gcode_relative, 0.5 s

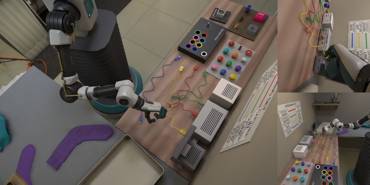R 525 -457 110, 42 -56 -72, 82 58 3, 14, tips 17 26 106, 18 67 108, 7 44 74, -10 40 66, -22 39 60. Base. Camera 565 -708 1012, -17 39 -91, 97 22 -9

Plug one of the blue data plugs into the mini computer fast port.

G91 G1 X-69.0 Y17.4 Z-38.6 A2.1 B1.5 C-19.4 S14.3
